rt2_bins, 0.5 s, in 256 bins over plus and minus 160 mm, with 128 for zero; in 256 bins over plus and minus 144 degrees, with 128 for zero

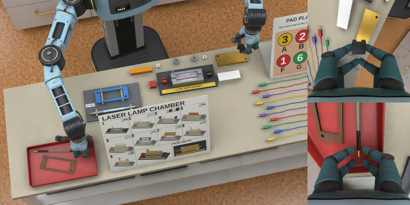R 619 -409 826, 8 -4 -100, -93 36 -9, 16, tips 19 -17 131, 19 16 131, -19 16 131, -19 -15 131. L 475 389 937, 0 0 -100, -99 -11 0, 22, tips 18 19 130, 19 -19 130, -19 -4 126, -19 6 126. Base. Camera 1239 -310 2625, -36 13 -92, 36 93 -1

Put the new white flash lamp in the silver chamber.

0 101 143 172 128 128 156 218 128 128 128 128 128 128 128 128 128 128 128 128 128 128 128 128 128 128 240 128 128 128 128 128 129 128 128 128 128 128 128 128 128 128
